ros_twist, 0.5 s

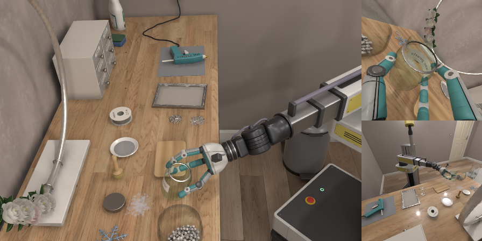R 253 803 93, 41 89 -20, 90 -37 24, 64, tips 0 -67 151, 19 18 152, -20 19 153. Camera -367 1261 939, 60 -47 -65, -66 -75 -6

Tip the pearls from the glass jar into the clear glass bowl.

twist: {linear: {x: 0.016, y: -0.015, z: -0.067}, angular: {x: -0.13, y: 0.44, z: -0.03}}
gripper: {position: 0.050}
thumb: {thumb_x: 0.000, thumb_y: 0.000, thumb_z: 0.000}
index: {index_x: 0.000, index_y: 0.000, index_z: 0.000}
middle: {middle_x: 0.000, middle_y: 0.000, middle_z: 0.000}
